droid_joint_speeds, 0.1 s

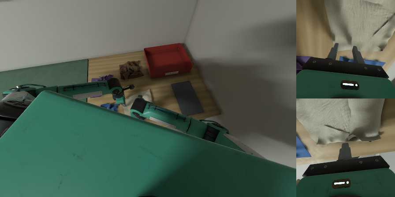R joints 34 0 -86 92 34 -93 58, 327 138 30, 0 0 -100, 49 -87 0, 0. L joints 21 57 -59 112 48 -70 -10, 408 297 33, 4 -7 -100, -87 -50 0, 45. Torso joints 787. Base. Head 18 62. Camera 115 23 779, 44 14 -88, 31 -95 0

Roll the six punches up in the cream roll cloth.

[0.00, 0.00, 0.00, 0.00, 0.00, 0.00, 0.00, 1.00, 0.13, -0.13, -0.06, -0.12, -0.01, -0.32, 0.00, 0.59, 0.000, 0.000, 0.000, 0.00, 0.00, 0.00]
